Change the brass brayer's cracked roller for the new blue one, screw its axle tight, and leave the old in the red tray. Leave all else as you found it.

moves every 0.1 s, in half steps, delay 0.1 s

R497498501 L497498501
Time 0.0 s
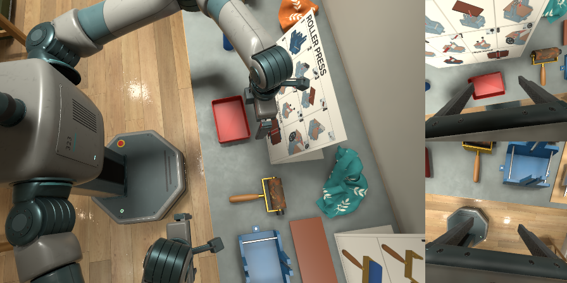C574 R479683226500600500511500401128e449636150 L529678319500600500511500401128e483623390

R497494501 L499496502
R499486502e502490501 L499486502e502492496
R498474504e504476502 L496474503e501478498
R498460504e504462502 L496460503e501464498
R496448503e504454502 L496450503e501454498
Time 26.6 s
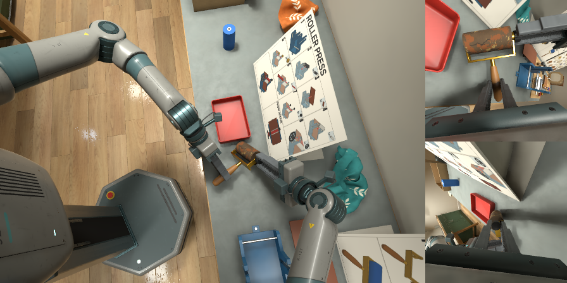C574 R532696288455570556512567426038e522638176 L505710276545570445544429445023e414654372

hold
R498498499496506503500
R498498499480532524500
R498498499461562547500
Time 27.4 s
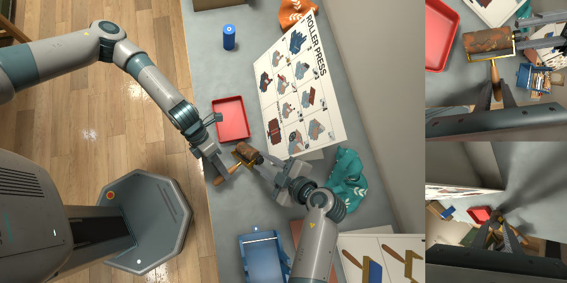C574 R532696288455570555453534419037e523636176 L506710276544571445544429445023e415654372

R496498498440596574500e511476506
R498496499441596575500
R498496499440596574500
R498498499439596576500
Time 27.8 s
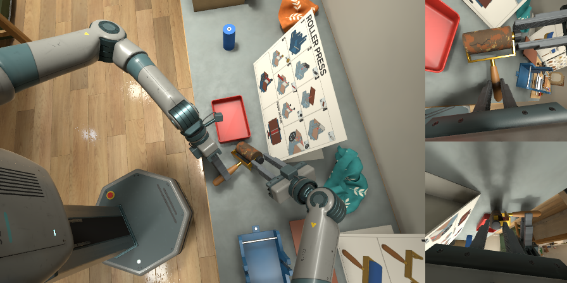C574 R532696288455570555413478456037e524632176 L506710276544571445544429445023e415654372

R497498501439596576500
R497498501439596576500
R497496501439596576500e510470510
R498496499439596576500
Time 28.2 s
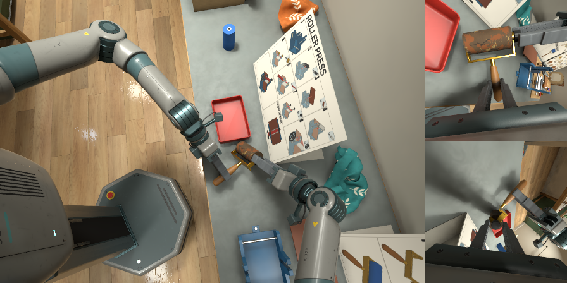C574 R532696288455570555432433529037e526627176 L506710276544571445544429445023e415654372

R498496499439596576500
R498498499440596574500
R496498498440596574500
R496498500440596574500
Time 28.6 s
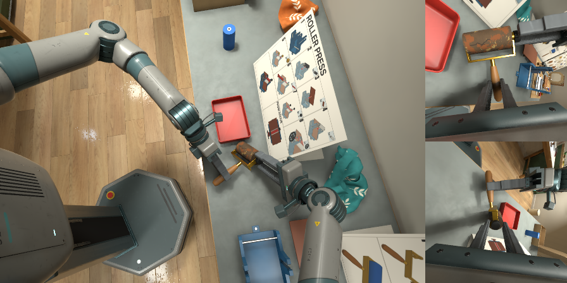C574 R532696288455570556494435576037e528621177 L506710276544571445544429445023e415654372

R496498500439596576500
R497498501439596576500e511464522
R498496499439596576500
R498496499439596576500
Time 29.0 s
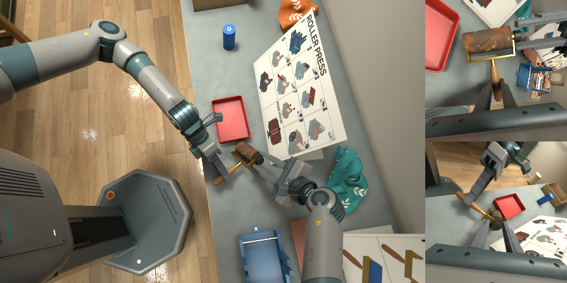C574 R532696288455570556560477577037e529615179 L506710276544571445544429445023e415654372

R498498499439596576500
R497498501439594576500
R497498501439594576500
R497498501441590572500
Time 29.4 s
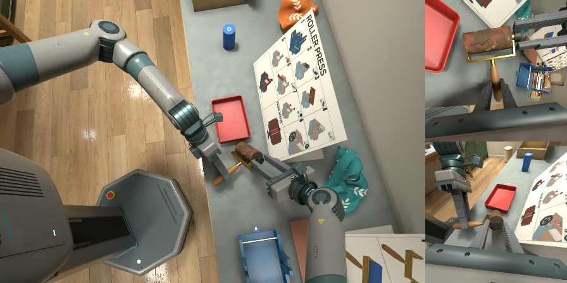C574 R532696288455570556589526538037e531610180 L506710276544571445544429445023e415654372

R498498499459564551500
R498496499479534527500
hold
hold
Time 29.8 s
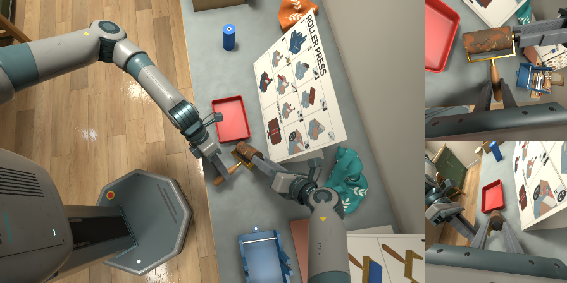C574 R532696288455570556583555498037e531605183 L506710276544571445544429445023e415654372

hold
R497498501498500499463
hold
hold
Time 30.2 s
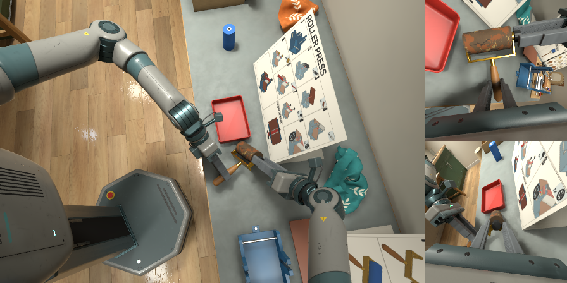C574 R532696288455570555583556497024e531605183 L506710276544571445544429445023e415654372

hold
R496498500505494496500
R496498500520468475500
R496498500540438451500
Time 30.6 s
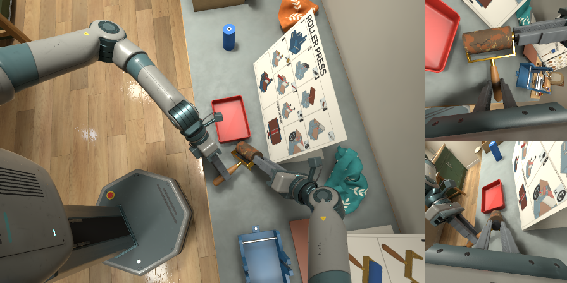C574 R532696288455570555585552503024e531606183 L506710276544571445544429445023e415654372

R496498498554416434500
R496498498559408428500
R498498499561406424500
R498498499561406424500
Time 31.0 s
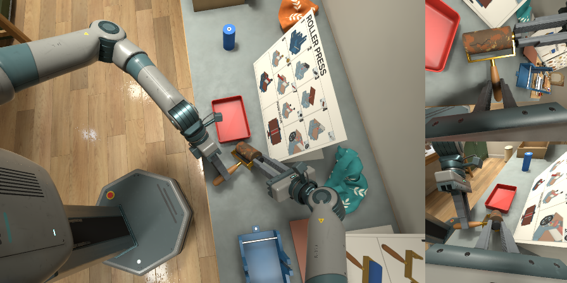C574 R532696288455570555585514551024e530610181 L505710276544571445544429445023e415654372

R497498501561404424500
R497498501561404424500
R497498501561404424500
R498496499561404424500e491534495
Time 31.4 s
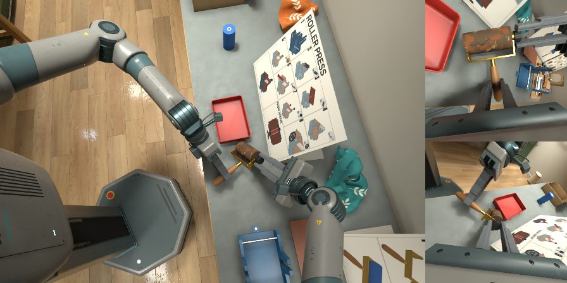C574 R532696288455570555538459583024e529617178 L506710276544571445545429445023e415654372

R496498498561404424500
R498498499561404424500
R497496501561404424500
R497496501561406424500
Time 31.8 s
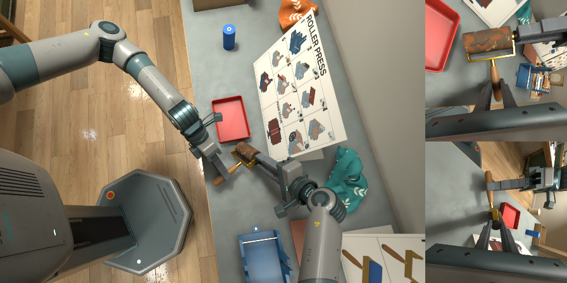C574 R532696288455570555469429564024e527623177 L506710276545570445544429445023e415654372

R497496501561406424500
R497498501561404424500e493524505 L498496499503502499500
R497498501561404424500
R497498501561404424500 L498496499
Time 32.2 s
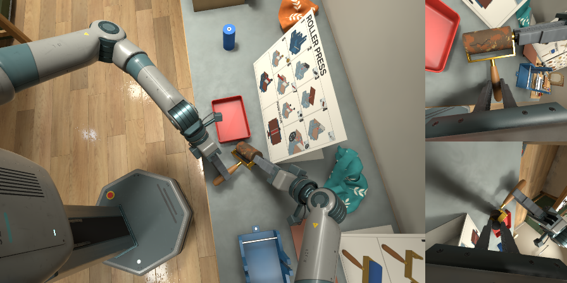C574 R532696288455570556418443506024e526628176 L506710276545570445544429445023e415654372

R496498500560404423500
R496498500562404422500
R496498500561404424500
R496498500561404424500
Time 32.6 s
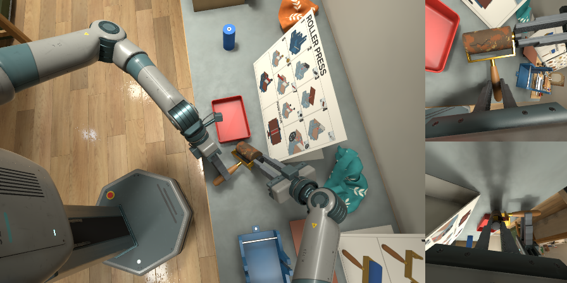C574 R533696288455570555417491444024e524632176 L506710276545571445544429445023e415654372

R497498501561404424500
R496498503561404424500
R495498502561404424500
R495496502557408428500
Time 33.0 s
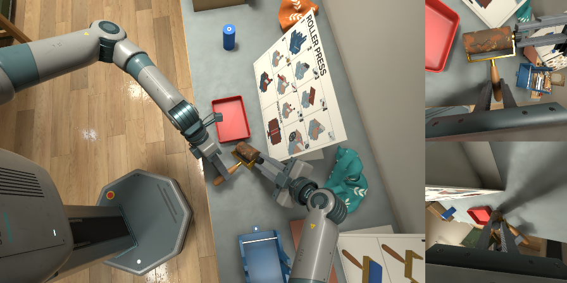C574 R533696288455570556467545417024e523636175 L506710276544571445544429445023e415654372

R496498500541434449500
R496498500521464473500e501500507
hold
hold
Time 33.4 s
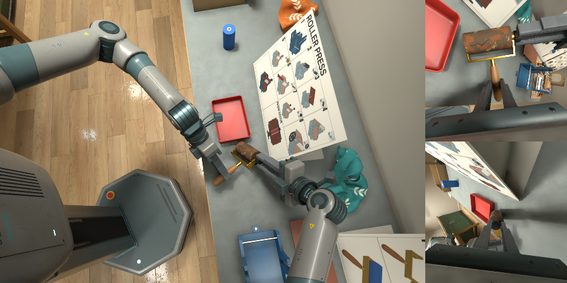C574 R533696288455570556511566426024e522639176 L506710276544571445544429445023e415654372

hold
hold
R496498500500500500513
hold
hold
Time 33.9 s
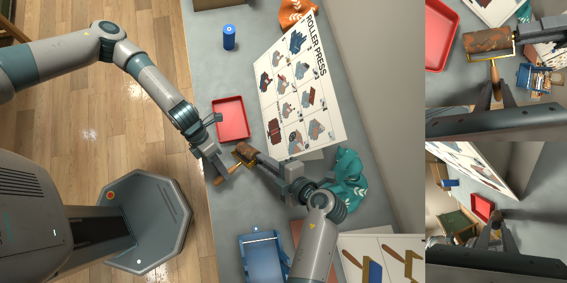C574 R532696288455570556512566426037e522638175 L506710276544571445544429445023e415654372

hold
R497496501488518514500
R497496501469546536500
R497496501453574559500
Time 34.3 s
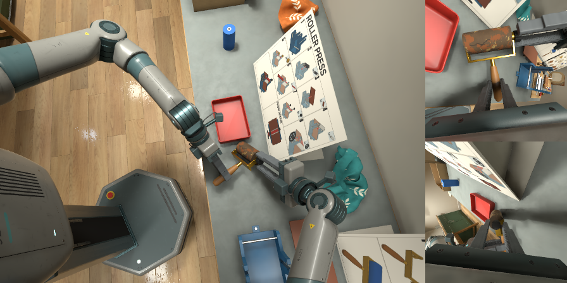C574 R532696288455570556509566425037e522638175 L506710276544571445544430444023e415654372

R498498499443590572500
R498498499440594574500
R498498499439596576500
R497498501439596576500
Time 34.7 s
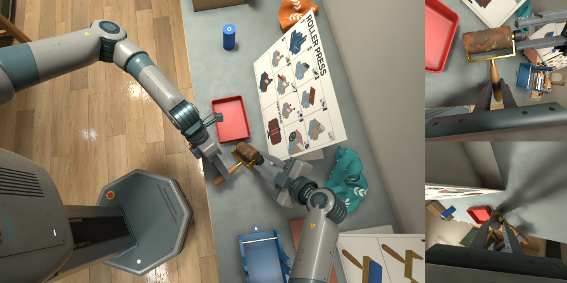C574 R532696288455570555452534419037e523635176 L506710276544571445544430444023e415654372

R497498501439596576500
R497496501440596574500
R498496499440596574500e511472506
R496496498439596576500
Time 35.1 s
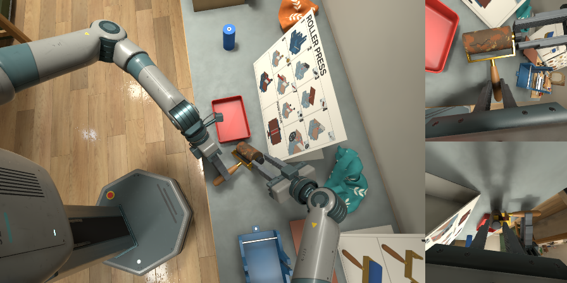C574 R533696288455570555413478457037e524632176 L506710276544571445544430444023e415654372

R498498499439596576500
R498498499439596576500
R497498501440596574500
R497496501440596574500 L497496501
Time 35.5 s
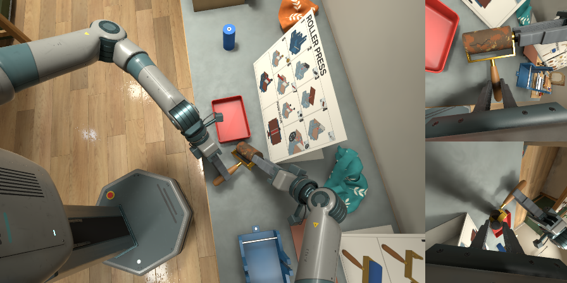C574 R533696288455570555432433529037e526626176 L506710276544571445544430444023e415654372

R496498500439596576500
R498498499439596576500e511466513
R498498499439596576500
R498496499439596576500
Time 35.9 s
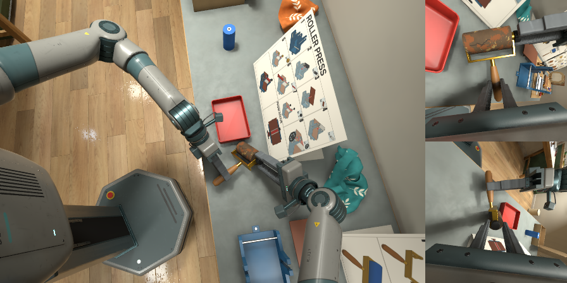C574 R532696288455570556494435576037e528621177 L506710276544571445544430444023e415654372

R497496501439596576500
R496498500439596576500
R497498501439596576500
R498498499439594576500
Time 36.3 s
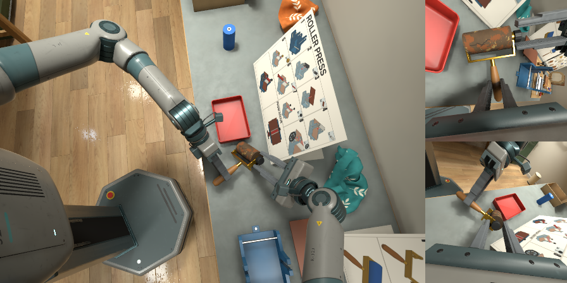C574 R532696288455570556553471579037e529616178 L506710276544571445544430444023e415654372

R498498499439594576500
R498498499439594576500
R497496501439596576500
R497496501449578561500
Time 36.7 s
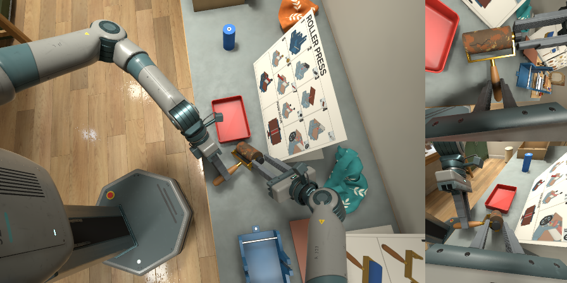C574 R533696288455570556588527538037e531610181 L506710276544571445544430444023e415654372

R496496498468548538500
hold
R496498498495506504500
hold
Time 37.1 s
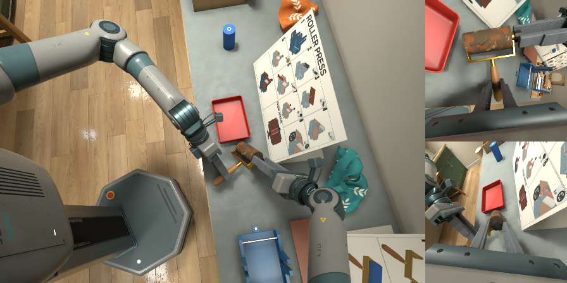C574 R532695288455570556583555498037e531606182 L506710276544571445544430444023e415654372

R497498501
R497498501500500500463
hold
hold
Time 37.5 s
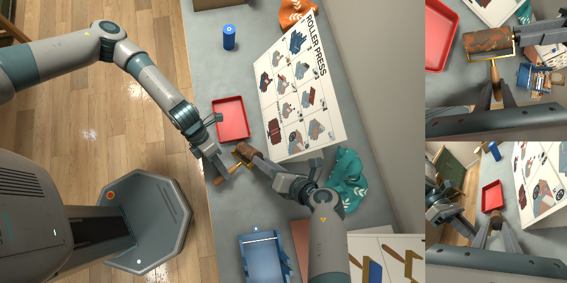C574 R533695288455570556583555497025e531606183 L506710276544571445544430444023e415654372

hold
R496498500510482485500
R496498500530452462500
R496498500547426441500
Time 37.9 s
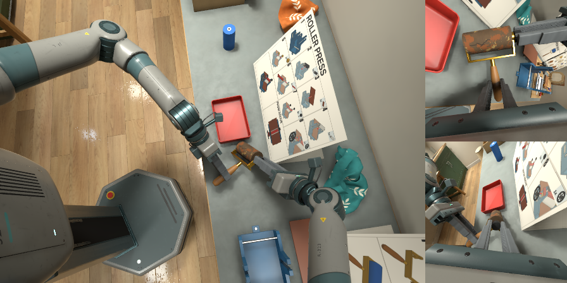C574 R532695288455570555587549508024e531607182 L506710276544571445544429445023e415654372

R498498499556410430500
R498498499560406426500
R498498499561404424500
R497498501561404424500
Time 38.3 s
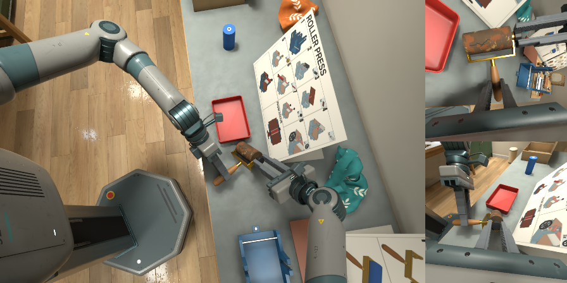C574 R533696288455570555577500563024e530614179 L506710276544571445545430445023e415654372

R496496500561404424500
R496498500561404424500e491536495
R498498499561404424500
R498498499561404424500
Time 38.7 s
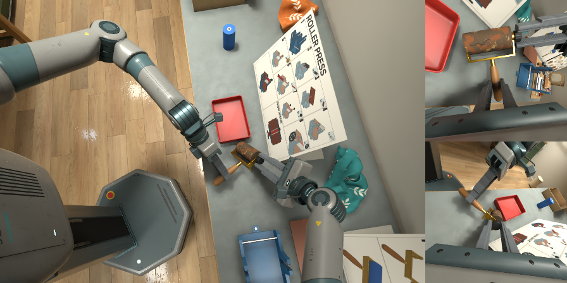C574 R532695288455570555521448583024e528619177 L506710276544571445545429445023e415654372

R498498499561404424500
R498496499561404424500
R497496501561404424500
R497496501561404424500
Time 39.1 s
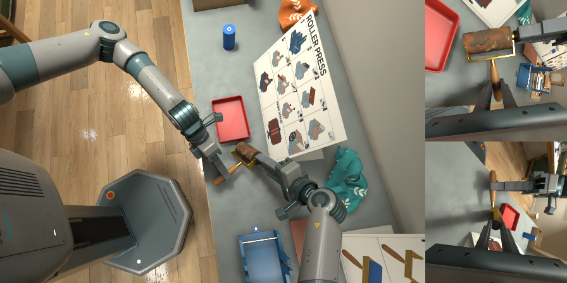C574 R533695287455570556460429558024e527624176 L506710276544571445544429445023e415654372

R497498501561404424500
R497498501561404424500e493524505
R497498501561404424500
R497496501561406424500
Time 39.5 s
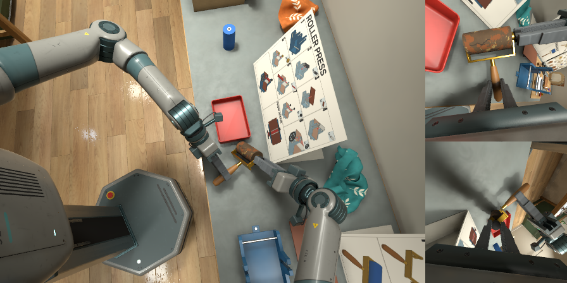C574 R533696287455570555415448497024e525629176 L506710276544571445544429445023e415654372

R497496501561404424500
R497496501561404424500
R497496501561404424500
R496498500561404424500
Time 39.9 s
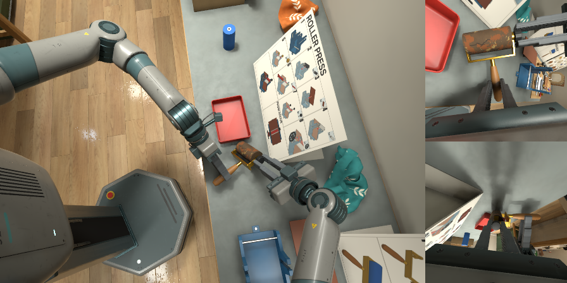C574 R533695287455570555426506433024e524634175 L506709276545571445544429445023e415654372

R496498500561404424500
R496496500561404424500
R497496501561404424500
R497496501549420438500
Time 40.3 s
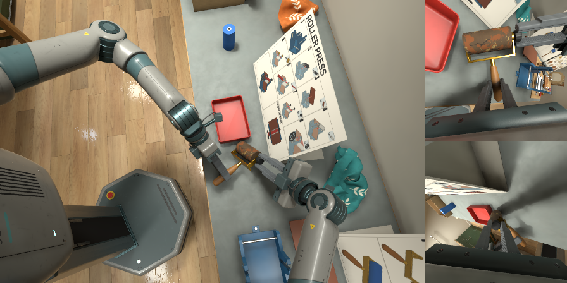C574 R533695287455570556476550417024e522637175 L506710276545571445544429445023e415654372

R496498500530450462500
hold
hold
R496498498501498498500
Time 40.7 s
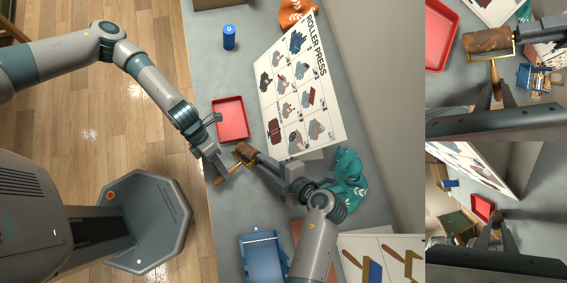C574 R533695288455570556512566426024e521639176 L506710276545571445544429445023e415654372

hold
hold
R497498501500500500513
Re503494506
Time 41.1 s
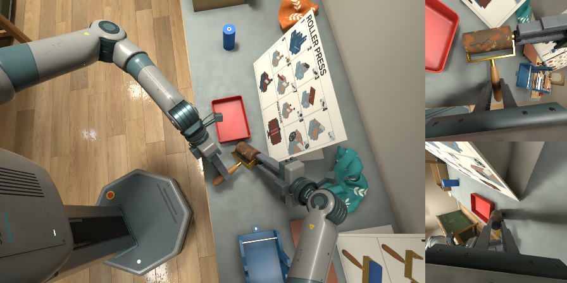C574 R533695287455570556512566426029e521639175 L506710276544571445544429445023e415654372

hold
R498496499
R498496499495506504500
R497496501480532525500
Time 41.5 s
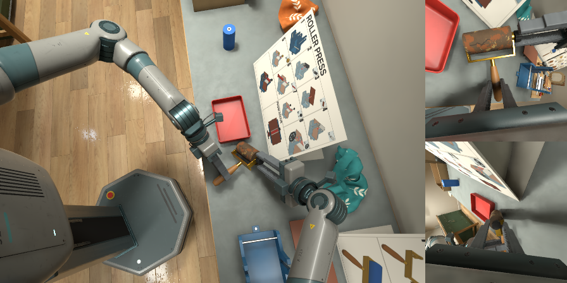C574 R533695287455570556512566426037e522638175 L506710276544571445544430444023e415654372

R497498501460560549500
R497498501446584566500
R496498500441592572500
R496498498440596574500
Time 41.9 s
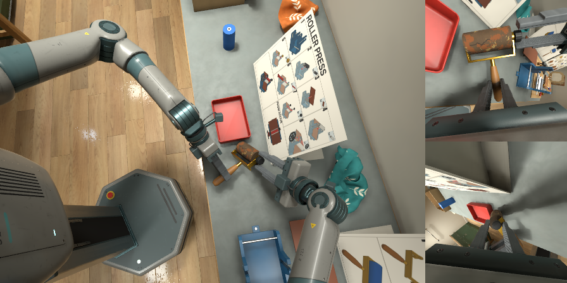C574 R533695288455570555460540417037e523636176 L506710276544571445544430444023e415654372

R496496498440596574500
R498496499440596577500
R497498501440596577500e510478507
R497498501439596576500
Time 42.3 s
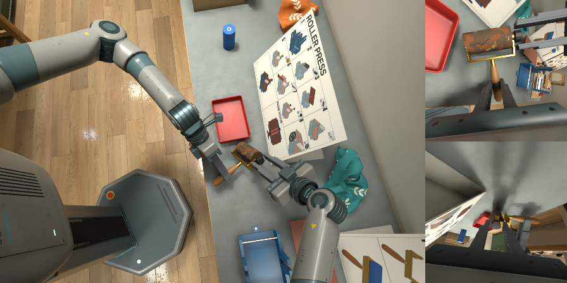C574 R533695287455570555418492443037e524634175 L506710276544571445544430444023e415654372

R497498501439596576500
R498496499439596576500
R498498499440596574500
R498496499440596574500
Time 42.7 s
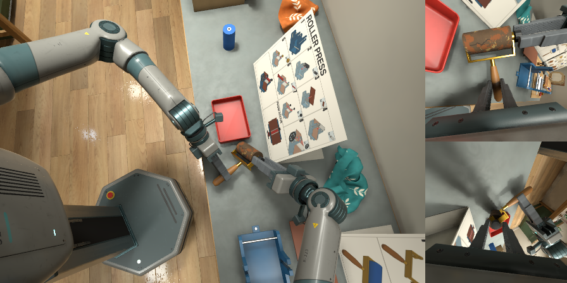C574 R533695288455570556422439513037e526628176 L506710276544571445544430444023e415654372

R496498498439596576500e512468511
R497496501439596576500
R498498499439596576500
R497498501439596576500
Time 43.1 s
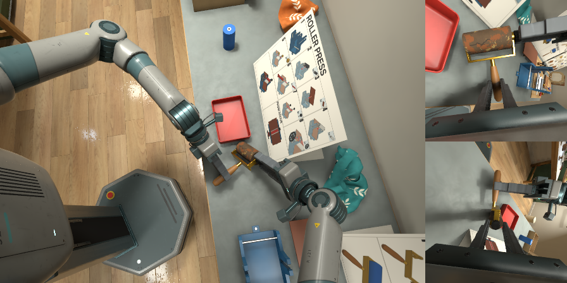C574 R533695287455570556476431568037e528623176 L506710276544571445544430444023e415654372

R498498499439596576500
R497498501439596576500
R497496501439596576500
R497496501439594576500
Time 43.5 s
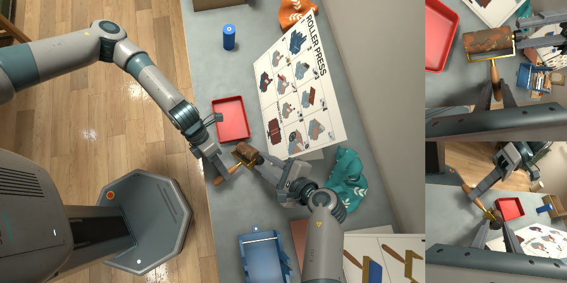C574 R533695288455570556546464581037e529617178 L506710276544571445544430444023e415654372

R496498498439594576500
R498498499439594576500
R496498498439596576500
R497496501439596576500
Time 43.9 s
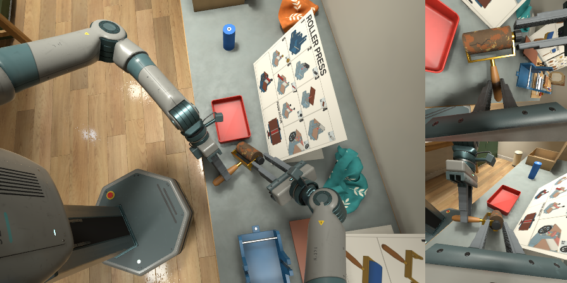C574 R533695287455570556584513552037e530613179 L506710276544571445544430444023e415654372

R497496501441590571500
R497498501457564550500
R498498499477534526500
hold
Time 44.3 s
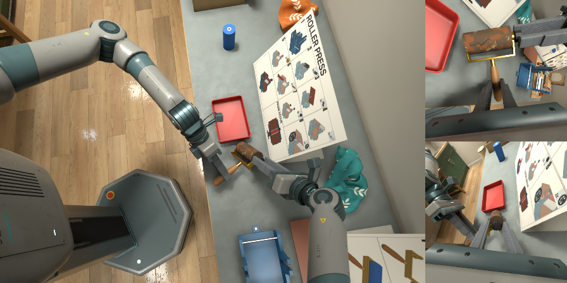C574 R533695288455570556584555498037e531606182 L506710276544571445544430444023e415654372

hold
hold
R496498500500500500463
hold
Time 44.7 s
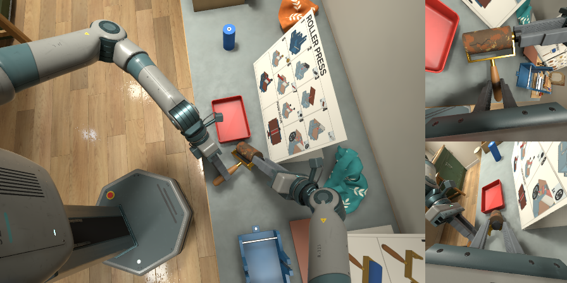C574 R533695287455570556583556497032e531606182 L506710276544571445544430444023e415654372

hold
hold
R497496501505494496500
R497496501520468475500
